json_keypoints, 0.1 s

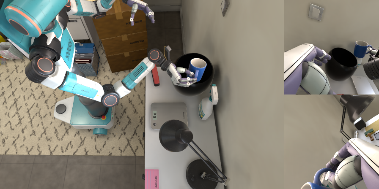R 712 -171 322, 99 -9 -14, -9 -100 3, 3, tips 15 38 121, 20 55 121, 5 57 123, -13 53 119, -28 56 107. L 462 158 359, 13 -83 -55, -98 -19 4, 93, tips 15 10 122, 21 -103 119, 4 -105 123, -13 -106 119, -28 -101 98. Camera 507 -636 1168, -5 41 -91, 100 1 -5
{"right": {"points": [593.7, -160.3, 338.4, 713.1, -159.6, 321.5, 711.0, -182.8, 322.1], "thumb": [14.7, 38.0, 121.5], "index": [20.3, 55.4, 121.2], "middle": [5.5, 57.2, 123.1], "ring": [-12.6, 53.4, 118.9], "little": [-28.0, 55.6, 106.9]}, "left": {"points": [445.9, 257.3, 425.0, 406.4, 147.7, 361.8, 517.4, 168.8, 356.8], "thumb": [15.0, 9.7, 122.0], "index": [21.3, -103.4, 119.1], "middle": [4.0, -104.9, 122.9], "ring": [-12.6, -105.6, 119.4], "little": [-28.4, -101.5, 98.4]}}

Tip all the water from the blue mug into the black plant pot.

{"right": {"points": [590.9, -157.2, 340.2, 710.1, -159.5, 323.1, 708.3, -179.3, 325.4], "thumb": [27.1, 68.0, 104.9], "index": [19.9, 48.3, 119.2], "middle": [4.8, 40.1, 114.0], "ring": [-12.7, 51.8, 118.1], "little": [-27.8, 54.8, 106.8]}, "left": {"points": [445.4, 257.2, 425.2, 405.9, 147.6, 361.9, 516.9, 168.7, 357.0]}}
